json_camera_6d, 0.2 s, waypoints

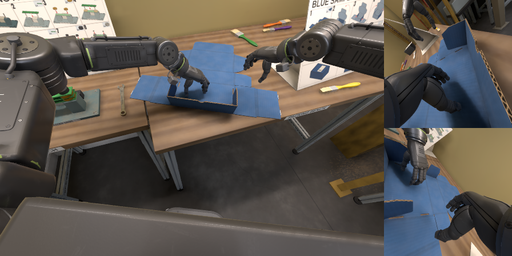R 215 -190 543, -5 43 90, -57 -76 33, 56, tips 13 5 104, 17 74 105, 3 74 105, -11 74 102, -23 75 92. L 14 -139 607, 0 54 84, -97 22 -14, 57, tips 13 -5 105, 17 -74 106, 3 -75 105, -10 -76 102, -22 -75 92. Base. Head 6 57. Camera 466, 0 -54 -84
{"right": {"position": [0.215, -0.190, 0.543], "rotation": [-0.824, 0.494, -0.279, -0.565, -0.757, 0.329], "gripper": 0.056, "thumb": [0.013, 0.005, 0.104], "index": [0.017, 0.074, 0.105], "middle": [0.003, 0.074, 0.105], "ring": [-0.011, 0.074, 0.102], "little": [-0.023, 0.075, 0.092]}, "left": {"position": [0.014, -0.139, 0.607], "rotation": [0.260, 0.815, -0.518, -0.965, 0.218, -0.142], "gripper": 0.057, "thumb": [0.013, -0.005, 0.105], "index": [0.017, -0.074, 0.106], "middle": [0.003, -0.075, 0.105], "ring": [-0.010, -0.076, 0.102], "little": [-0.022, -0.075, 0.092]}, "base": [0.000, 0.000, 0.000], "head": [0.101, 1.001]}

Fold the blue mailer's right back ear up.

{"right": {"position": [0.217, -0.193, 0.547], "rotation": [-0.814, 0.509, -0.280, -0.578, -0.755, 0.309], "gripper": 0.056, "thumb": [0.013, 0.005, 0.104], "index": [0.017, 0.074, 0.105], "middle": [0.003, 0.073, 0.105], "ring": [-0.011, 0.074, 0.102], "little": [-0.023, 0.076, 0.092]}, "left": {"position": [0.014, -0.140, 0.608], "rotation": [0.280, 0.810, -0.515, -0.960, 0.239, -0.147], "gripper": 0.060, "thumb": [0.012, -0.003, 0.105], "index": [0.017, -0.075, 0.105], "middle": [0.003, -0.076, 0.106], "ring": [-0.010, -0.076, 0.102], "little": [-0.023, -0.077, 0.091]}, "base": [0.000, 0.000, 0.001], "head": [0.101, 1.001]}
